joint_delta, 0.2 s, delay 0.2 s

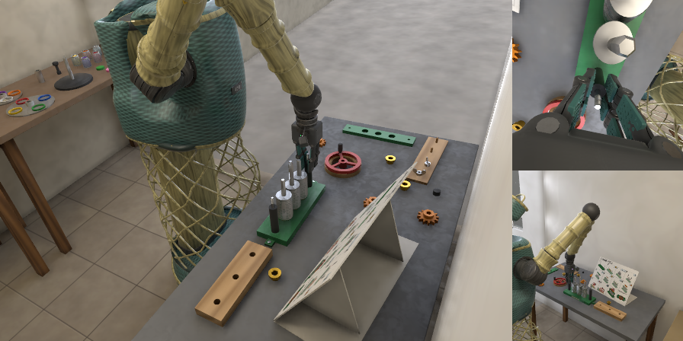R joints 138 16 28 134 -71 -32 -11, 513 -95 114, 0 1 -100, -100 -2 0, 19. Torso joints 646. Base. Camera 982 -1028 862, -47 65 -59, 85 52 -10

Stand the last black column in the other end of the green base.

R499499498500497503502516
